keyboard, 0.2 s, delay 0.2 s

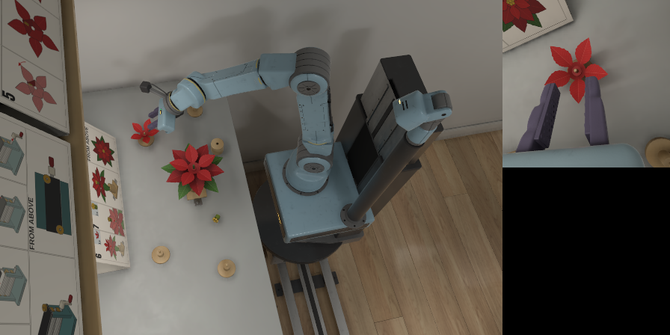R -202 1230 754, -68 73 -2, -3 0 100, 29. Camera 1337, 7 90 43, 100 -8 0

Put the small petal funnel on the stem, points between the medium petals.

> d1 f18 s3
